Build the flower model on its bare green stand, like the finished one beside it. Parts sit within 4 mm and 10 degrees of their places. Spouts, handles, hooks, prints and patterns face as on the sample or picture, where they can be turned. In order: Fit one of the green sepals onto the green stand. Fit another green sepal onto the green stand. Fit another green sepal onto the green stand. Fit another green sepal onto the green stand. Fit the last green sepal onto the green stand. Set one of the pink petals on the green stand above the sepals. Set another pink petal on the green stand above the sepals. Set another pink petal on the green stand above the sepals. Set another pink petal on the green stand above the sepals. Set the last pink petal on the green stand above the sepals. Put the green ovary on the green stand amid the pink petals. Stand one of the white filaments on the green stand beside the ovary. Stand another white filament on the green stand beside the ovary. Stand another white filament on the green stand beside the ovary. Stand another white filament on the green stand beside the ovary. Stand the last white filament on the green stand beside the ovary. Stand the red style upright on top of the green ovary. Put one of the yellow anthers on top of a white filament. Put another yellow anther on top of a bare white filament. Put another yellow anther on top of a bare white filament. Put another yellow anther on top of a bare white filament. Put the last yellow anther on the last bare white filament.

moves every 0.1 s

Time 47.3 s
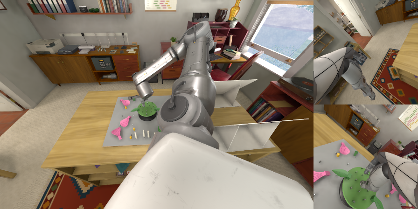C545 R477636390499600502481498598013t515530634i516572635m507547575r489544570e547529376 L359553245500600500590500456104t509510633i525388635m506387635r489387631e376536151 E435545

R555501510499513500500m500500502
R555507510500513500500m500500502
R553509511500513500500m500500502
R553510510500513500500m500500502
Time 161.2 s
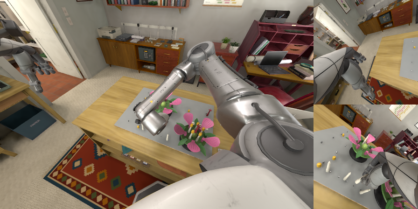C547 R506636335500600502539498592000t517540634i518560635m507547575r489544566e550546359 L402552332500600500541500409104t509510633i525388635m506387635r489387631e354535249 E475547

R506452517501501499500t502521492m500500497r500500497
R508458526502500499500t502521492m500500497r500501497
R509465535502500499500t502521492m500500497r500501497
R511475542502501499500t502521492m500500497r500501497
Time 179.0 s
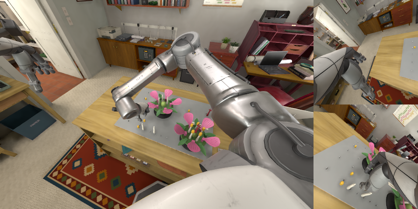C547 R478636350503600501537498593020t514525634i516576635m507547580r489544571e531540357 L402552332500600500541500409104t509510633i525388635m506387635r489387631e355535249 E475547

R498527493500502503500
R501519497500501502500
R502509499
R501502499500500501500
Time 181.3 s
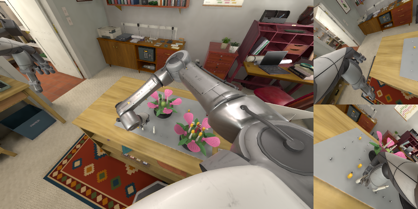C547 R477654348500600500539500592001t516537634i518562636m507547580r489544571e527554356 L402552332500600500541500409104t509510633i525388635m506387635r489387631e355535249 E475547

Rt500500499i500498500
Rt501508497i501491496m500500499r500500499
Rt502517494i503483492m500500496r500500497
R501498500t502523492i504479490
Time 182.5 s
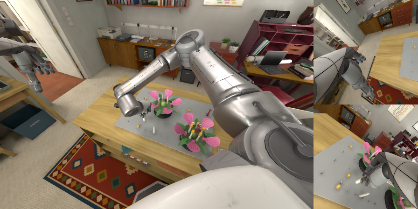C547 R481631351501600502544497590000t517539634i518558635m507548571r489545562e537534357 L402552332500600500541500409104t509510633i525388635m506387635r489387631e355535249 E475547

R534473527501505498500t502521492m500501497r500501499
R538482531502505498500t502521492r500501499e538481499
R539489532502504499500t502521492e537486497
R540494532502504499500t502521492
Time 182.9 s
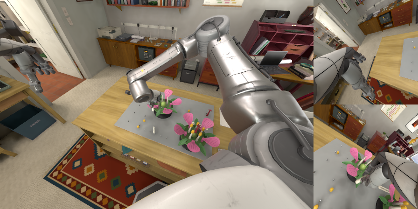C547 R496621363503600505550494586000t517539634i518558635m507549568r489546560e554526357 L402552332500600500541500409104t509510633i525388635m506387635r489387631e354535249 E475547

R540498532502505499500t502521492
R541504532502505499500t502521492
R539510531503504499500t502521492
R531518525503504499500t502521492
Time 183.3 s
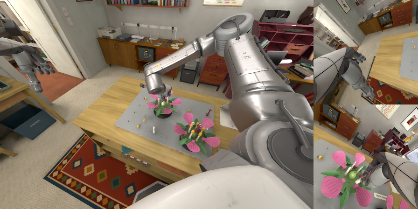C547 R515622379505600507556491582000t517539634i518558635m507549568r489546560e569525354 L402552332500600500541500409104t509510633i525388635m506387635r489387631e354535249 E475547

R522523517502504499500t502521492
R512522509t502521492i504481492
R504517502501501499500t502521492
R500509499t502521492
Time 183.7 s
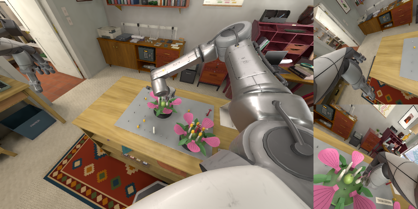C547 R521631384507599508559489580000t517539634i518559635m507549568r489546560e571531355 L402552332500600500541500409104t509510633i525388635m506387635r489387631e354535248 E475547

Rt502521492i504480491
Rt502521492
Rt502521492
Rt502521492
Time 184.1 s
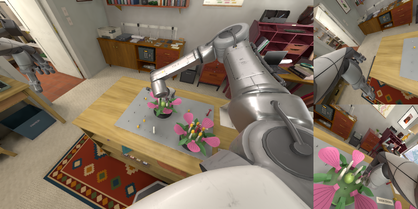C547 R521632384507599509559489580000t517539634i518559635m507549568r489546560e570532355 L402552332500600500541500409104t509510633i525388635m506387635r489387631e354535249 E475547

Rt502521492
Rt502521492
R499499499t502521492
Rt502521492
Rt502521492
Rt502521492
Rt502521492
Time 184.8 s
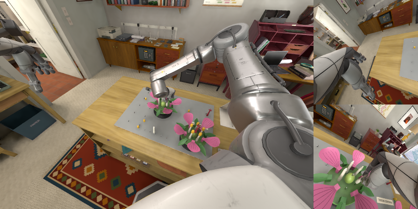C547 R521632384507599509559489580000t517539634i518559635m507549568r489546560e570532355 L402552332500600500541500409104t509510633i525388635m506387635r489387631e354535249 E475547

R501500498t502521492
R502502497499500501500t501521492
R502503497t501521492
R501503498t501521492
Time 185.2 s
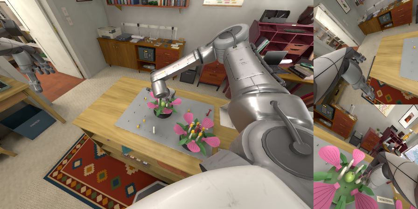C547 R521633384506600508559490580000t517539634i518559635m507549568r489546560e571532355 L402552332500600500541500409104t509510633i525388635m506387635r489387631e354535249 E475547

R500503499t501521492
R500504499t501521492
R500504499t501521492
Rt501521492
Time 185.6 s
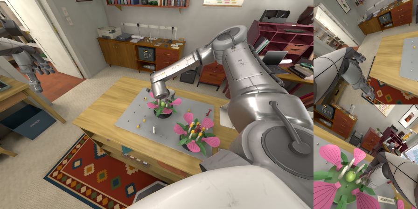C547 R521634384506600508559490580000t517539634i518559635m507549568r489546560e570533356 L402552332500600500541500409104t509510633i525388635m506387635r489387631e354535249 E475547

Rt501521492
Rt501521492
Rt501521492
R502503500498500502500t502527488i505474487
R504506502496500504500t502528487i505473486 L501499499
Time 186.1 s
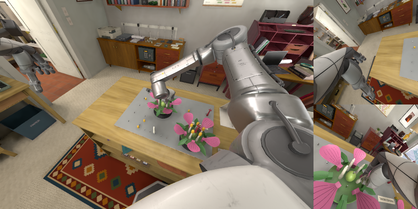C547 R521635384505600507559491580000t517539633i518559635m507549568r489546560e571533356 L402552332500600500541500409104t509510633i525388635m506387635r489387631e354535249 E475547

R505509502495500505500t502529487i505472486
R504512500t502528488
R503513499t502528488
R502513499t503528488i505471485
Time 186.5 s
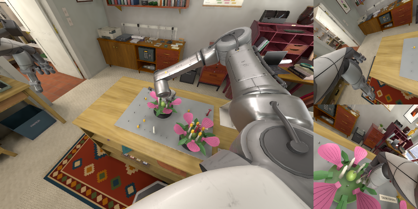C547 R521636385500600504560497580000t517540633i518559635m507549568r489546560e574534356 L402552332500600500541500409104t509510633i525388635m506387635r489387631e354535250 E475547

Rt503528488
R502511499t503528488
R502509499t503528488
R502505498t503528488
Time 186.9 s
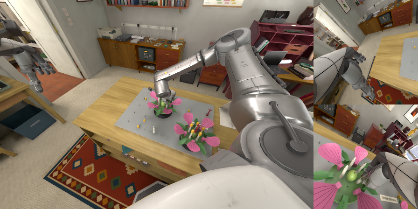C547 R521637386500600503559497580000t517540633i518559635m507549568r489546560e574535356 L401552332500600500541500409104t509510633i525388635m506387635r489387631e354535250 E475547

R502504498t503528488
Rt503528488
Rt503528488
Rt503528488
Rt503528487
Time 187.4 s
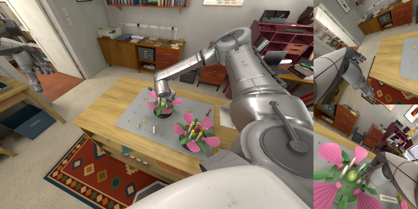C547 R521637385500600503559497580000t517540633i518559635m507549568r489546560e574535355 L402552332500600500541500409104t509510633i525388635m506387635r489387631e354535249 E475547

R502503498t501515495i502485494
R502502498t500500501i500499500
R501502498t500499500i500501500
R501502498
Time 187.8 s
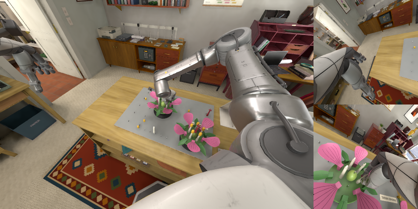C547 R521637385500600503559497580001t516538634i517561635m507549568r489546560e574534355 L402552332500600500541500409104t509510633i525388635m506387635r489387631e354535249 E475547

R501501498t500500499i500500499
Rt500499500i500501500
R501498498t499495500i499505500m500500501r500500501
R501496499t498490500i499511500m500501504r500498505
R501488499t498489500i499514500m500500505r500497507
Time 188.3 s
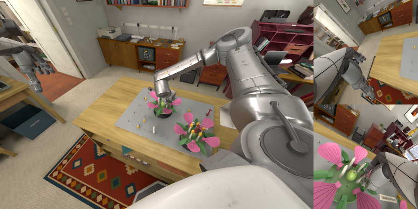C547 R521636384500600503559498580008t516533634i517566635m507549569r489546562e574534355 L402552332500600500541500409104t509510633i525388635m506387635r489387631e354535249 E475547

R500476497m500499505r500498507
R495468489i500504500m500497506r500499506e500480497
R487468475499500500500m500498505
R479478463499499500500m500499504
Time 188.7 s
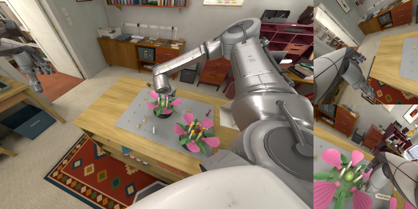C547 R519625379500600502559498580019t514525634i517576635m507546577r489543570e575527353 L402552332500600500541500409104t509510633i525388635m506387635r489387631e354535248 E475547

R475495456r500500501
R474509453m500501502
R474516453499499500500
R474520454498499500500
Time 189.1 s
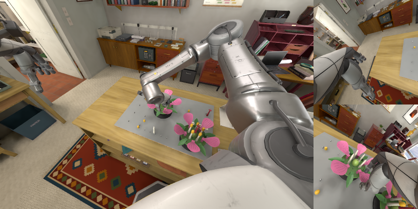C547 R508627361500600502558498581020t514525634i517576635m507547580r489543571e562530357 L402552332500600500541500409104t509510633i525388635m506387635r489387631e354535249 E475547

R475523455
R479525459e455527503
R483528467499499500500
R489526478
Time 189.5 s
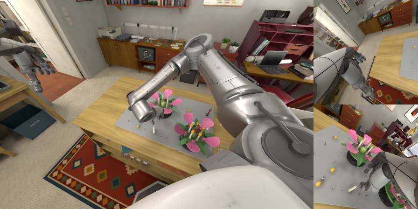C547 R498638344500600501558499582020t514525634i517576635m507547580r489543571e544541359 L402552332500600500541500409104t509510633i525388635m506387635r489387631e355535249 E475547

R495522488
R499515495
hold
hold
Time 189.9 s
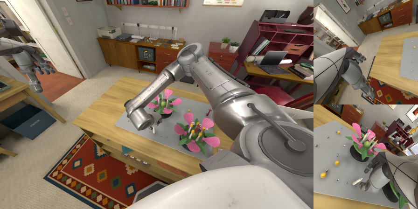C547 R497644341500600500557500582020t514525634i517576635m507547580r489543571e539548358 L402552332500600500541500409104t509510633i525388635m506387635r489387631e354535249 E475547

hold
hold
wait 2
R502500500
hold
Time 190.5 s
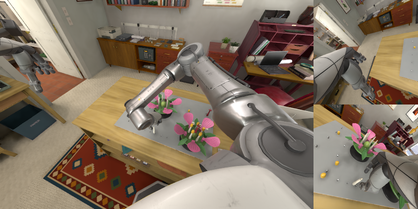C547 R497644341500600500557500582020t514525634i517576635m507547580r489543571e540547358 L402552332500600500541500409104t509510633i525388635m506387635r489387631e354535249 E475547

hold
hold
R501508499t500502500i499498500
R501516499t501503500i500496500
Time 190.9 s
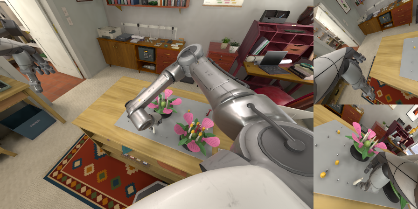C547 R497647341500600500557500582019t515526634i516575635m507547580r489543571e540548359 L402552332500600500541500409104t509510633i525388635m506387635r489387631e354535249 E475547

R502520499i500496500
R502518499t500503501i500496500
R501513499i500496500
R501507499t501503500i500496500
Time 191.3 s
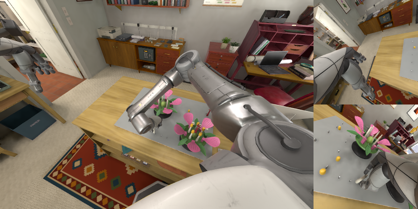C547 R497654341500600500557500582013t515529634i517570635m507547580r489543571e538554358 L402552332500600500541500409104t509510633i525388635m506387635r489387631e354535249 E475547

R501503499t501505500i500496500
Rt501505500i500496500
Ri500496500
Rt501504500i501495500
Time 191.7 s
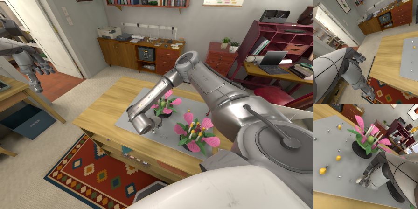C547 R497654341500600500557500582005t516535634i517565635m507547580r489543571e538555358 L402552332500600500541500409104t509510633i525388635m506387635r489387631e354535249 E475547

Rt501504500i501495500
Rt501504500i501495500
Rt501504500i500495500
Rt500503499i500497499
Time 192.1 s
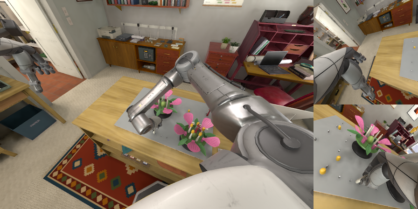C547 R497654341500600500557500582000t516538635i517561636m507547580r489543571e538555358 L402552332500600500541500409104t509510633i525388635m506387635r489387631e354535249 E475547

R501498499t501512496i502489495m500500498r500501498
R501495499t502520492i504481491m500500496r500500497
R501484500t502522491i504479490r500500497
R501473501500501500500t502521492m500500497r500500497
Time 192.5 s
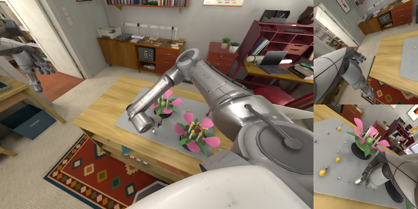C547 R497650341500600500557500582000t517540634i519560635m507547576r489543568e539553358 L402552332500600500541500409104t509510633i525388635m506387635r489387631e354535249 E475547

R503463507501503499500t502520492m500500497r500500497
R506458516502505498500t502520492m500500497r500500497
R510461527502506498500t502521492i504480491m500500497r500501497
R513468536502507498500t502521492m500500497r500501497
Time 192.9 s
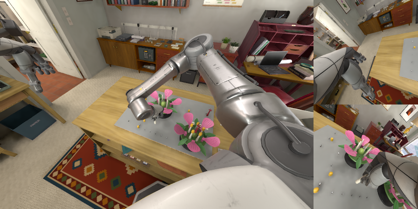C547 R500634350503600503563496577000t517540634i518559635m507547572r489544564e545540359 L402552332500600500541500409104t509510633i525388635m506387635r489387631e355535249 E475547

R515476542502507498500t502521492m500500497r500501497
R516482545502506498500t502521492m500500497
R517488546503506498500t502521492m500501497r500501498
R516491545503506498500t502521492
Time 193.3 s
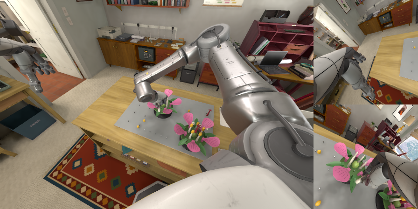C547 R506627367506600505570493571000t517540634i518559635m507548569r489545561e555532358 L402552332500600500541500409104t509510633i525388635m506387635r489387631e354535249 E475547

R514498541503505498500t502521492r500502499
R512506534503505499500t502521492
R507513520t502521492
R503514508502502500500t502521492
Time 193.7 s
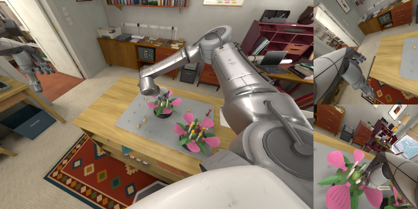C547 R511630382508599507574490566000t517540634i518559635m507549568r489547560e559534357 L402552332500600500541500409104t509510633i525388635m506387635r489387631e354535248 E475547

R501509501t502521492
Rt502521492
R501500498t502521492
R501499498500500500500t502521492
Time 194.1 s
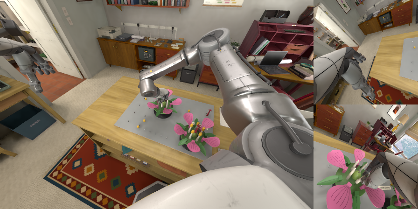C547 R511632382508599508575489565000t517540634i518559635m507549568r489547560e558535358 L402552332500600500541500409104t509510633i525388635m506387635r489387631e354535249 E475547

Rt502521492
R501501498499500501500t502521492
R501503496499500502500t502521492
Rt502521492
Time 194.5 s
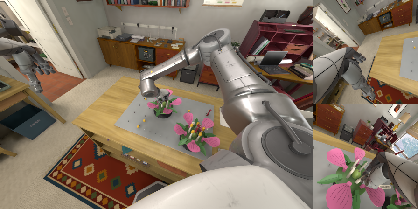C547 R511633381507600507575491565000t517540634i518559635m507549568r489547560e559536358 L402552332500600500541500409104t509510633i525388635m506387635r489387631e354535249 E475547

R500501498t502521492
R500501499t502521492
R500501499t502521492
R501501499t502521492
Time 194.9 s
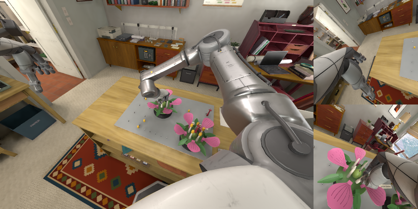C547 R511633381506600507575491565000t517540634i518559635m507549568r489547560e558536358 L402552332500600500541500409104t509510633i525388635m506387635r489387631e354535249 E475547

R501501499t502521492
R501503499t502521492
R501504499t501521492
Rt501521492
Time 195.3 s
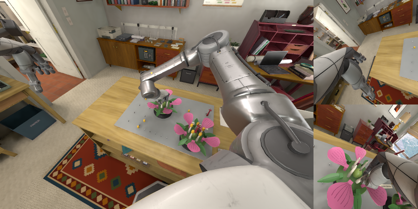C547 R511634382506600507575491566000t517540634i518559635m507549568r489547560e558537358 L402552332500600500541500409104t509510633i525388635m506387635r489387631e354535249 E475547

R501501499t501521492
Rt501521492
Rt501521492
R501502500499500500500t502524490i505476489
R503505501497500503500t502528488i505473487
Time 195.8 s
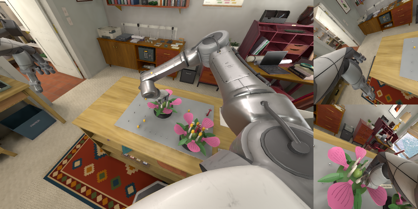C547 R511635382506600506575492566000t517540634i518559635m507549568r489547560e558537358 L402552332500600500541500409104t509510633i525388635m506387635r489387631e354535249 E475547

R505508502495500505500t502528487i505472486
R504510501496500504500t502528487
R503512500t502528488i505472486
R502513499t502527488
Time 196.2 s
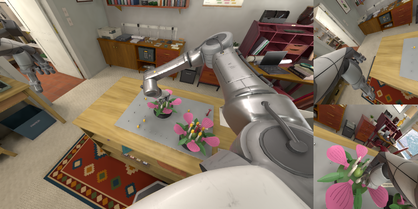C547 R511637383501600502575498566000t517541633i518559635m507548568r489547560e561538359 L402552332500600500541500409104t509510633i525388635m506387635r489387631e354535249 E475547

R501513499t503528488
Rt503528488
Rt503528488
R502506499t503528488
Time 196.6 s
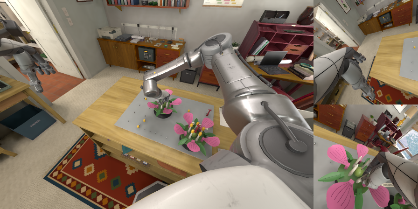C547 R511637383502600502575497566000t517541633i518560635m507548568r489547560e562539359 L402552332500600500541500409104t509510633i525388635m506387635r489387631e354535250 E475547

R502503499t503528488
Rt503528488
Rt503528488
Rt503528488
Rt503528488
Rt503528488
R502507499t503528488
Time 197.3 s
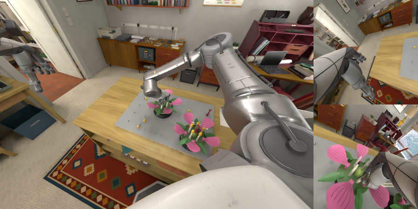C547 R512637383502600502575498566000t517540633i518559635m507548568r489547560e562539358 L402552332500600500541500409104t509510633i525388635m506387635r489387631e354535249 E475547

R502510498t503528488
R502510498t503528488
Rt503528488
R502507500t503528488
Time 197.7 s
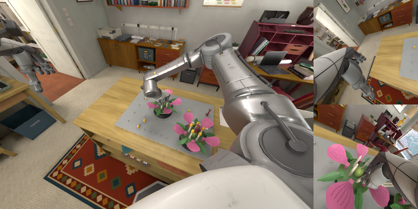C547 R512638383501600502575497566000t517540633i518559635m507548568r489547560e562539359 L402552332500600500541500409104t509510633i525388635m506387635r489387631e354535250 E475547

R501504500t503528488
Rt503528488
Rt503528488
Rt503528488
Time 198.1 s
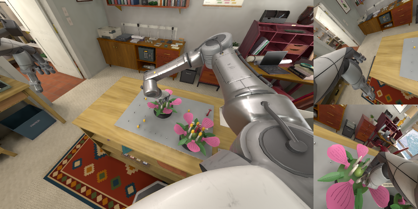C547 R511637383502600502575498566000t517540633i518559635m507548568r489547560e562539358 L402552332500600500541500409104t509510633i525388635m506387635r489387631e354535249 E475547

Rt503528488
R502504499t502521491i504478490
R501502499t501507498i501492498
R501500499t500499500i501500500
Ri500501500
hold
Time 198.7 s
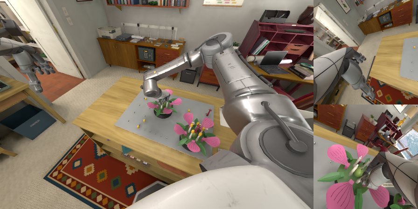C547 R512637382502600502575498566000t517538634i518561635m507548568r489547560e562539358 L402552332500600500541500409104t509510633i525388635m506387635r489387631e354535249 E475547

R501500498t500500499i500501500
Rt500498500i500503500
hold
hold
Ri500502500m500499504r500498504
